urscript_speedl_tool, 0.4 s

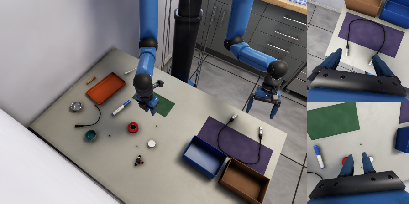R -29 867 490, 11 99 -3, 81 -11 -58, 28. L 493 854 467, -7 90 -43, -91 12 39, 94. Base. Camera 1857, -1 85 53, 100 2 0

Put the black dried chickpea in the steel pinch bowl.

speedl(in_tool([-0.053, -0.036, 0.006, -0.16, -0.01, 0.67]), a=5) # right
rq_move(178) # right
speedl(in_tool([0.000, 0.000, 0.000, 0.00, 0.00, 0.00]), a=5) # left
rq_move(0) # left
set_base([0.000, 0.000, 0.000])
